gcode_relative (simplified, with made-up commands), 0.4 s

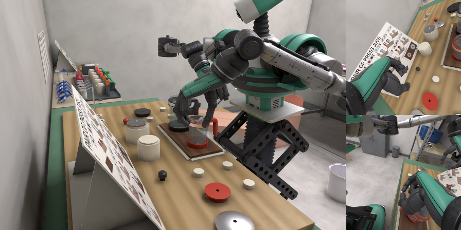R 292 128 196, -39 13 -91, 19 98 6, 0, tips 17 35 106, 19 51 108, 6 44 68, -10 40 60, -21 40 55. L 512 321 225, 0 0 -100, -76 65 0, 30, tips 15 -24 124, 24 -69 125, 6 -69 125, -10 -40 66, -21 -39 60. Base. Camera 799 831 466, -38 -85 -36, -92 40 1

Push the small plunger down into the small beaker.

T1 G91 G1 X7.6 Y-1.1 Z8.9 A0.7 B5.6 C0.1 S0.4
T1 M100 (middle) 0.0 0.1 -2.9
T1 M100 (ring) 0.0 1.0 -1.0
T1 M100 (little) -0.9 0.6 -2.4
T2 G91 G1 X0.0 Y0.0 Z0.0 A0.0 B0.0 C0.0 S30.3
